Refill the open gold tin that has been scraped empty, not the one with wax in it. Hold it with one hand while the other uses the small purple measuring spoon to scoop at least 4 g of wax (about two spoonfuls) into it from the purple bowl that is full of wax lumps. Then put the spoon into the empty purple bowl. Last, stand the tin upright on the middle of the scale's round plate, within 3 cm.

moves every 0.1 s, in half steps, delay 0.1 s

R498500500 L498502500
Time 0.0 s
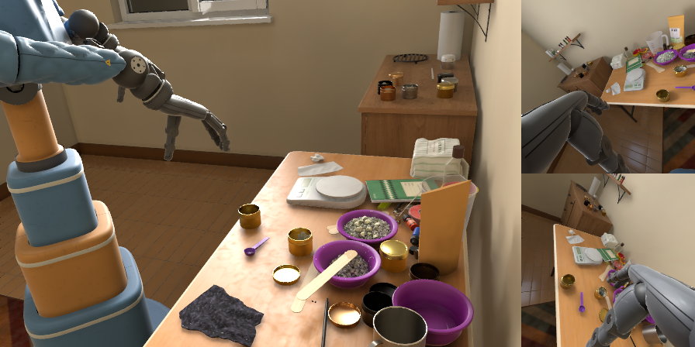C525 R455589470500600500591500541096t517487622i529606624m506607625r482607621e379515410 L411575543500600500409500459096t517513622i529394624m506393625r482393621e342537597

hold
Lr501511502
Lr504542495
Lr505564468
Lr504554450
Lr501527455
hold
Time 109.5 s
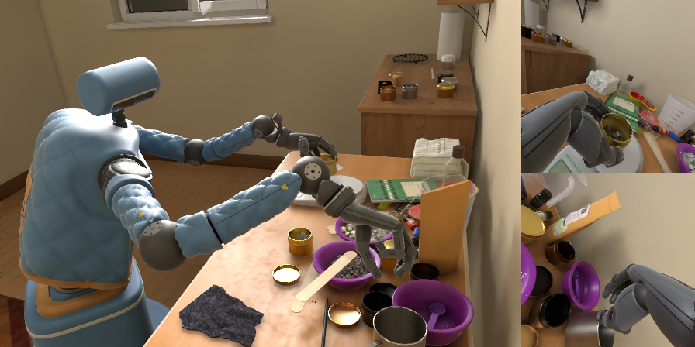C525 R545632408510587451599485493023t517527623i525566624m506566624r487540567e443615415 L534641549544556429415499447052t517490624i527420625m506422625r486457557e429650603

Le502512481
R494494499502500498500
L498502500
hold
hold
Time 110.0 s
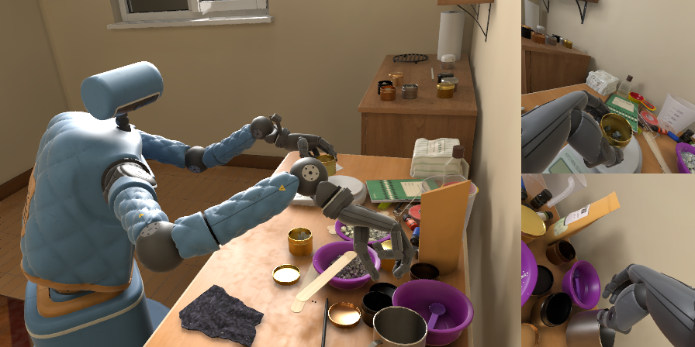C525 R544632408511587452598484493023t517527623i525566624m506566624r487540567e442615414 L534640549544555429415500447052t517490624i527420625m506422625r486457557e429653601

R498502500 L503504497500498500500
L512508491500494500500e508482490
L523516485500488500500e511470485
L533520483500484498500e513460477
L531524483502486498500e513460475
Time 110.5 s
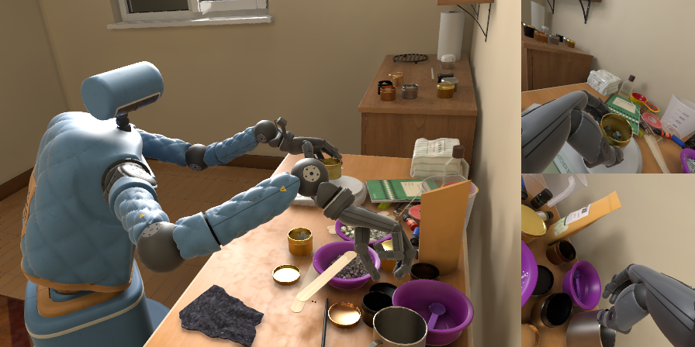C525 R545632408510587452598484493023t517527623i525566624m506566624r487540567e442615414 L539643546548555432419500442052t517490624i527420625m506422625r486457557e430650599

L521528485500490500500e511464483
L511526494500494500500e509476494
L504520499e504486499
L498516502e502492502
L496508501t501487499i499507499e502490502
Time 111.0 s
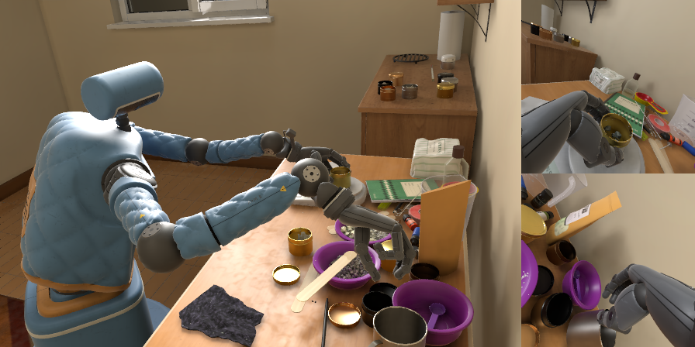C525 R545632408510587452599484493023t517527623i525566624m506566624r487540567e442615414 L544649544553555436423500436052t517490624i527420625m506422625r486457557e432643596

Lt500495500i500503500m500503500e504488501
Lt500501500i500499500m500499500
Lt500501500
Lt500501500i500498500m500498500
Lt500502500i500497500m500497500
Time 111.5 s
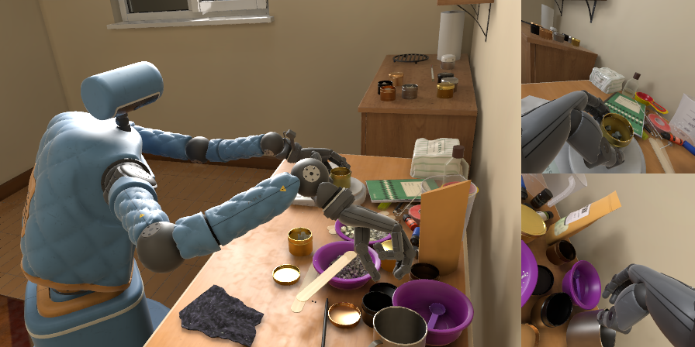C525 R545632408510587452599484493023t517527623i525566624m506566624r487540567e442615414 L544650544553555436423500437056t517492624i527419625m506421625r486457557e433642598

Lt500504500i500495500m500495500
Lt500509500i501490500m500488500r500501504
Lt500511500i501487500m500485500r500501505
Lt500508500r500501505
Lt500503500r500501505
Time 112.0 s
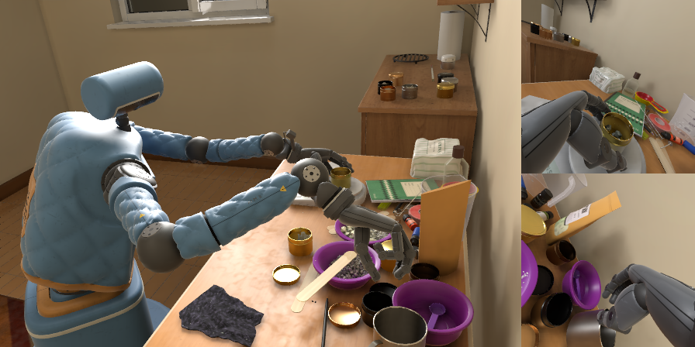C525 R545632408510587452599484493023t517527623i525566624m506566624r487540567e442615414 L544650544553556436423500437078t517502624i528407625m506407625r487458560e433643598

Lr500501505
Lr500501504
hold
hold
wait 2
Le504488501
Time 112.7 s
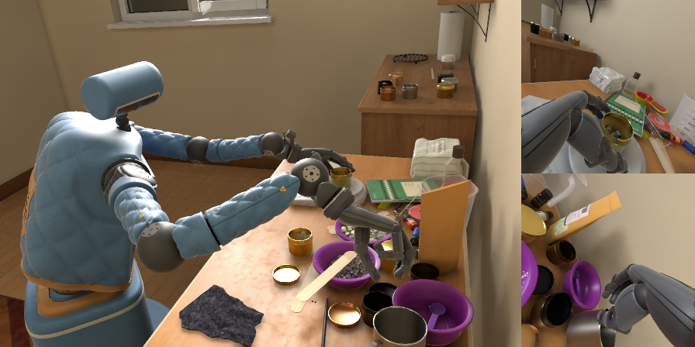C525 R545632408510587452599484493023t517527623i525566624m506566624r487540567e442615414 L544650544553556436423500437083t517503624i528404625m506404625r487459566e433643598

L497500503
L492492510e503486516
L485484516e505484532
L475474528e503480551
L467464538e502474565
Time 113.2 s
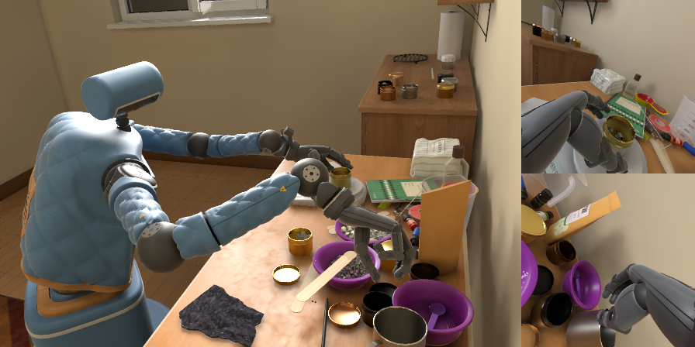C525 R545632408510587452599484493023t517527623i525566624m506566624r487540567e442615414 L542647546553555436423500436083t517503624i528404625m506404625r487459566e433641602

L461452545e499458578
L457448548e495442583
L457442548e490428578
L459440546e486428568
L467450536e487450546
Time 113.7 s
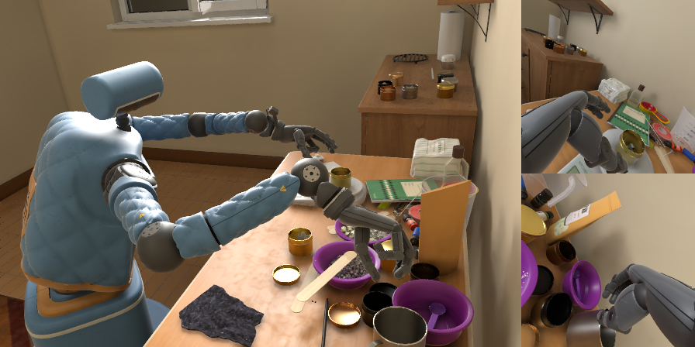C525 R545632408510587452599484493023t517527623i525566624m506566624r487540567e442615414 L532633558553555436423501436083t517503624i528404625m506404625r487459566e432629624

L479468525e491476524
L486482513e496488511
L493492506
L497498503
hold
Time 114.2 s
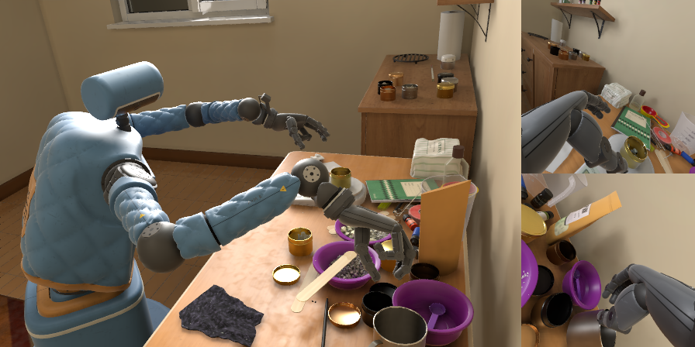C525 R545632408510587452599484493023t517527623i525566624m506566624r487540567e442615414 L528627563553556436423500437083t517503624i528404625m506404625r487459566e430622632

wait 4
L498500500
L500500500
hold
L498500500
hold
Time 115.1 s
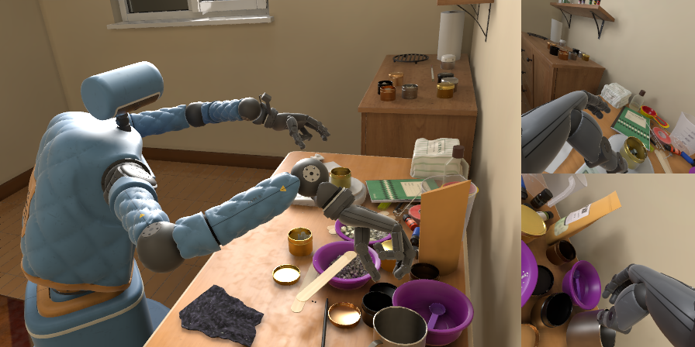C525 R545632408510587452599484493023t517527623i525566624m506566624r487540567e442615414 L528627563553556436423500437083t517503624i528404625m506404625r487459566e430621632

hold
hold
hold
hold
hold
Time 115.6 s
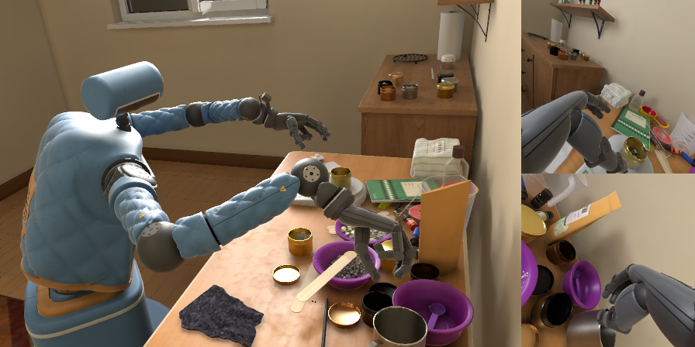C525 R545632408510587452599484493023t517527623i525566624m506566624r487540567e442615414 L528627563553556436423500437083t517503624i528404625m506404625r487459566e430621632

hold
hold
hold
hold
hold
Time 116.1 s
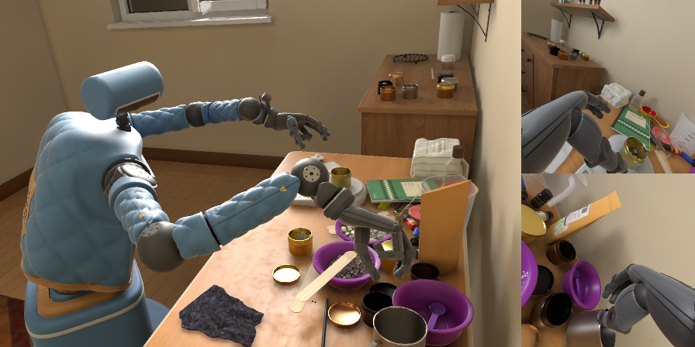C525 R545632408510587452599484493023t517527623i525566624m506566624r487540567e442615414 L528627563553556436423500437083t517503624i528404625m506404625r487459566e430621632

done
